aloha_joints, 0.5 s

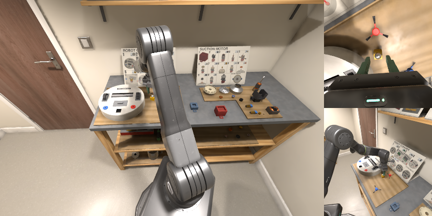R joints -44 53 66 0 60 38, 544 373 75, 1 0 -100, 10 -100 0, 46. Torso joints 491. Base. Camera -95 33 683, 63 26 -73, 38 -92 0
[-0.765, 0.930, 1.152, -0.005, 1.055, 0.669, 0.42, 0.491, 0.000, 0.000, 0.000]

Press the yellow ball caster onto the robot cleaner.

[-0.763, 0.961, 1.163, 0.004, 1.011, 0.672, 0.42, 0.491, 0.000, 0.000, 0.000]
